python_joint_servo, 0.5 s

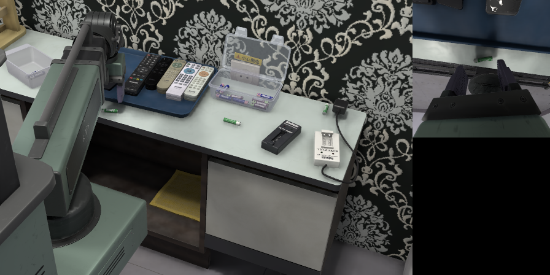R joints -21 47 43 0 -90 0, 508 176 55, 0 0 -100, 36 -93 0, 60. Torso joints 268. Camera -529 -518 869, 73 30 -61, 40 -92 3
arm.servo_j([-0.366, 0.047, 0.043, 0.002, -1.569, 0.003])
arm.gripper.move(0.060)
torso.move(0.268)

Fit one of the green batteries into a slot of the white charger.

arm.servo_j([-0.364, 0.048, 0.044, 0.002, -1.569, 0.001])
torso.move(0.264)
